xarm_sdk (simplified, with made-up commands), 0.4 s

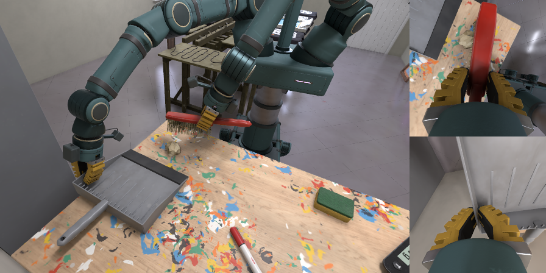R 736 -465 842, 33 -8 -94, 23 97 0, 1. L 499 -207 932, 3 -37 -93, -100 -8 -1, 31. Camera 1030 -90 1323, -75 -16 -64, -26 96 7
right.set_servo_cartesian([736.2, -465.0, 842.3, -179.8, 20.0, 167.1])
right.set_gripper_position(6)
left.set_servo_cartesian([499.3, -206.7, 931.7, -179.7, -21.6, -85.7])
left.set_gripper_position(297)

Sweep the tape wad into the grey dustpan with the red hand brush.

right.set_servo_cartesian([736.4, -464.9, 841.4, -179.8, 19.9, 167.0])
right.set_gripper_position(0)
left.set_servo_cartesian([501.1, -205.8, 901.3, -179.9, -22.0, -104.5])
left.set_gripper_position(50)
